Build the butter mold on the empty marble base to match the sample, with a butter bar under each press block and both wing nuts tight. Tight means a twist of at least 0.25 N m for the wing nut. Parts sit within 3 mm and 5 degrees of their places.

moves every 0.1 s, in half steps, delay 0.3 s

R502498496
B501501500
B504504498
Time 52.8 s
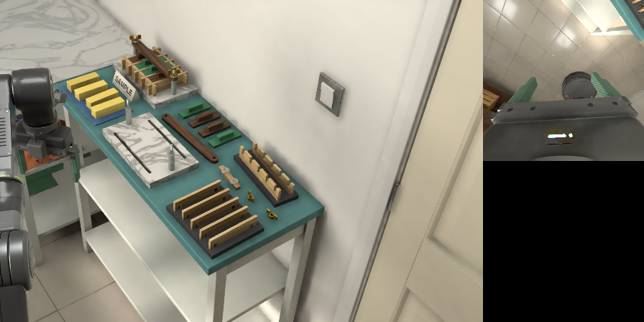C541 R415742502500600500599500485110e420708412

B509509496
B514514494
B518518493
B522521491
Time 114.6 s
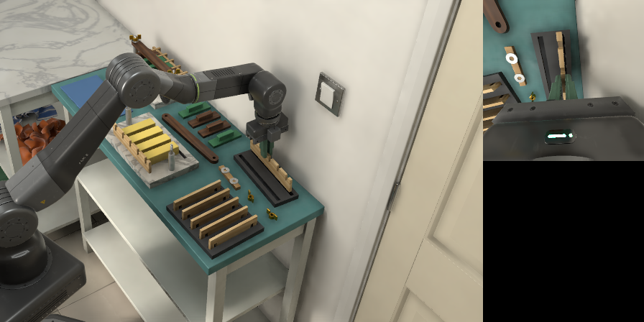C541 R542790587508600505585490551007e456708548

R397486535498496504500
R397486535498496504500
R396486537497496503500
R398488538497496503500
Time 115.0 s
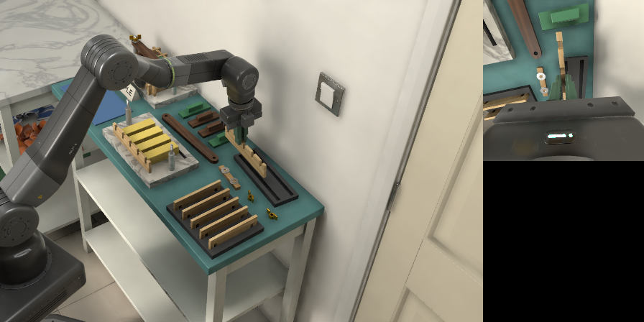C541 R519786595507600504584492554007e440695549

R399488536498496504500
R399486536498496504500
R397486535498496504500
R402488533498496506500
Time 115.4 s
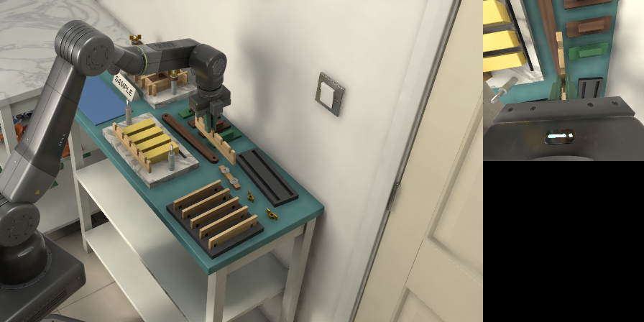C541 R499784603505600502582494556007e430689550

R414488529498496506500
R429494525
R442502519498498504500
R458506513
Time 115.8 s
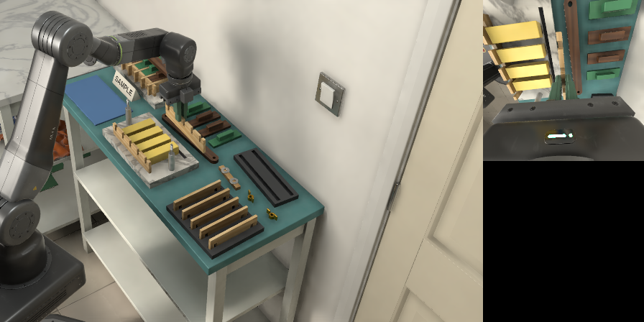C541 R476781611502600501581498559007e416683550

R475506507
R488504502
hold
hold
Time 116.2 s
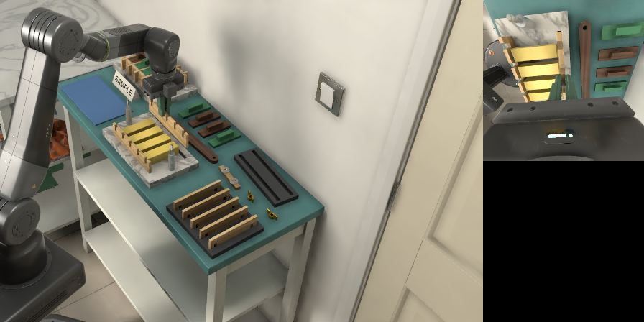C541 R466782615500600500580500560007e412683551

hold
R498498499
R498500499
R500510500501498503500
R500522500505498504500
R500528500
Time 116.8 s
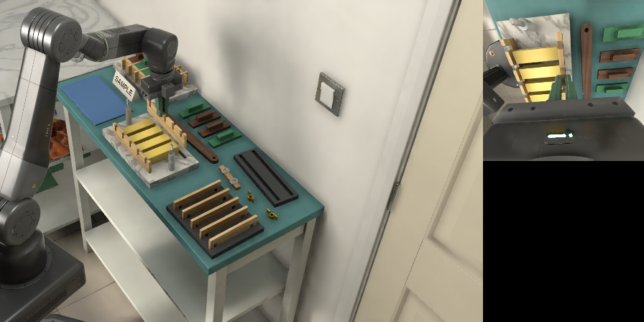C541 R466783615500600500580500560007e412683551

R498526499
R500520500
R498516499
R499512497
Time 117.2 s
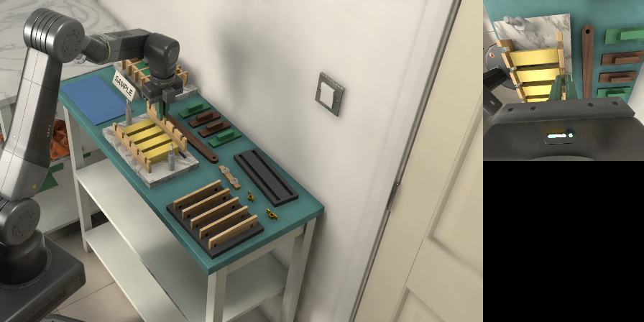C541 R466788615498600502580500560007e414684553

R499508497
R498504495
R497502492
R499502491
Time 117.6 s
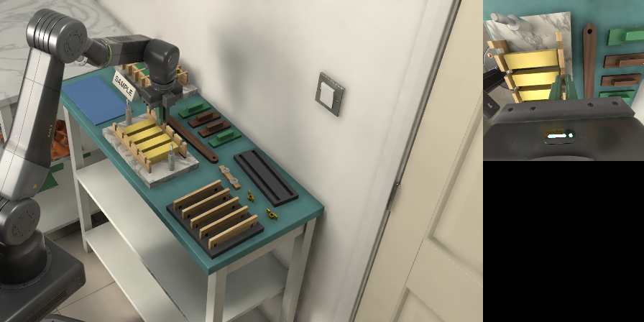C541 R466791616498600502580500560007e414685554

R503500493
R502502496498502499500
R500504500496502498500
R499506502496500498500
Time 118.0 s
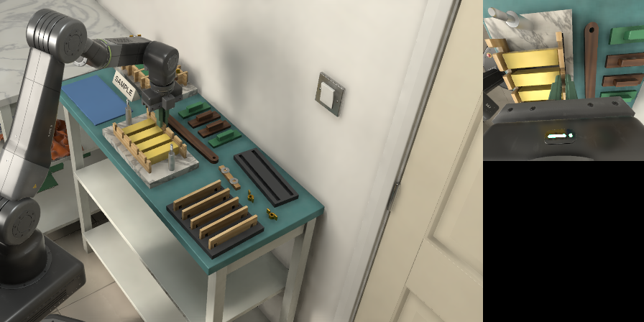C541 R466792614499600503579500561007e415685554

R497508501
R498504499499500497500
hold
R500498500500500500500
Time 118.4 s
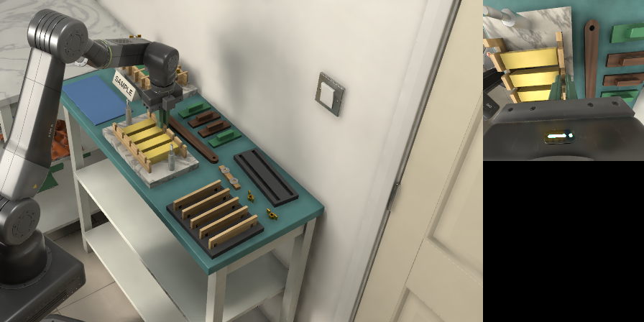C541 R466793615499600500580500560007e415686555

hold
R499500497500500500517
hold
hold
